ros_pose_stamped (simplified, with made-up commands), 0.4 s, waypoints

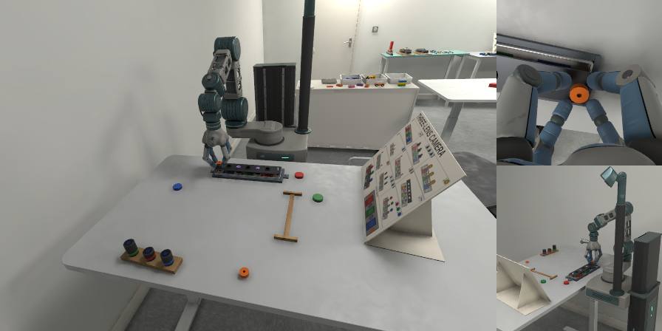R 329 -177 55, 0 1 -100, -55 -83 0, 36, tips 0 -28 157, 27 0 156, 0 27 157, -27 0 157. Base. Camera 1165 189 568, -82 -23 -52, -23 97 -7
pose: {position: {x: 0.3294, y: -0.1773, z: 0.0547}, orientation: {x: -0.957, y: 0.289, z: 0.001, w: 0.003}}
gripper: {position: 0.0362}
thumb: {thumb_x: 0.0000, thumb_y: -0.0278, thumb_z: 0.1569}
index: {index_x: 0.0273, index_y: 0.0000, index_z: 0.1565}
middle: {middle_x: 0.0000, middle_y: 0.0274, middle_z: 0.1567}
ring: {ring_x: -0.0271, ring_y: 0.0000, ring_z: 0.1567}
base: {forward: 0.0000, left: 0.0000, turn_left: 0.000}

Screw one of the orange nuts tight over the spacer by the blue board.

pose: {position: {x: 0.3291, y: -0.1775, z: 0.0547}, orientation: {x: -0.989, y: -0.147, z: 0.002, w: 0.002}}
gripper: {position: 0.0381}
thumb: {thumb_x: 0.0000, thumb_y: -0.0284, thumb_z: 0.1569}
index: {index_x: 0.0283, index_y: 0.0000, index_z: 0.1566}
middle: {middle_x: 0.0000, middle_y: 0.0285, middle_z: 0.1568}
ring: {ring_x: -0.0280, ring_y: 0.0000, ring_z: 0.1568}
